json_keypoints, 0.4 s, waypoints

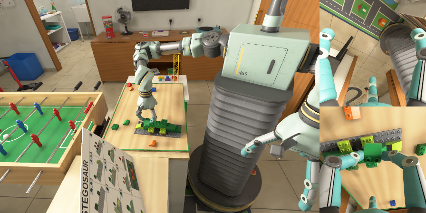R 357 -400 107, 0 0 -100, -28 -96 0, 92, tips 0 -25 147, 21 13 146, -98 57 126. L 529 137 340, 0 0 -100, 0 -100 0, 142, tips 0 82 147, 71 -41 147, -71 -41 147. Base. Camera 862 31 708, -64 -45 -62, -54 84 -5
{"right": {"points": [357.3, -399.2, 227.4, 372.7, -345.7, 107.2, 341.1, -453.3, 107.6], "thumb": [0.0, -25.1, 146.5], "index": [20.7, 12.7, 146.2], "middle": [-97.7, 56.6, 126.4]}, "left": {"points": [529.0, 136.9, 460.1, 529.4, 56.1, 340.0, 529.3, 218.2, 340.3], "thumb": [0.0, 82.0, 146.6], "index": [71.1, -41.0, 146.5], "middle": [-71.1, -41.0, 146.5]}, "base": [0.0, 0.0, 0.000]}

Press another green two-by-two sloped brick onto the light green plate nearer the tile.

{"right": {"points": [355.9, -391.4, 209.7, 359.0, -343.3, 89.6, 351.7, -440.0, 89.8], "thumb": [0.0, -18.8, 144.1], "index": [15.1, 6.0, 143.7], "middle": [-97.2, 56.7, 126.8]}, "left": {"points": [529.1, 136.7, 460.1, 529.6, 55.8, 340.0, 529.4, 217.9, 340.2]}, "base": [-0.1, 0.1, 0.000]}
